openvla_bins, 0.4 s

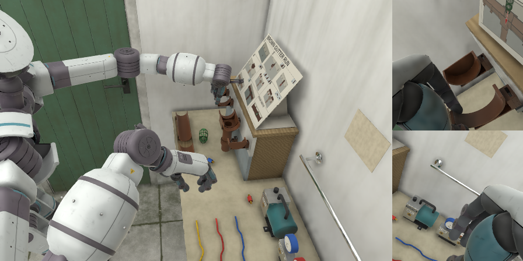R -8 160 820, 7 70 71, 99 -15 6, 24, tips 21 36 153, 34 80 154, 9 80 154. L 109 -171 1531, -6 74 67, 15 67 -72, 8, tips 22 -36 153, 24 -75 155, 9 -56 78. Base. Camera 1161, 2 -75 -66

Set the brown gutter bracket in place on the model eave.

128 128 128 128 128 128 51 128 128 128 128 128 128 128 128 128 128 129 129 128 128 128 22 126 143 132 126 113 133 128 128 128 128 128 128
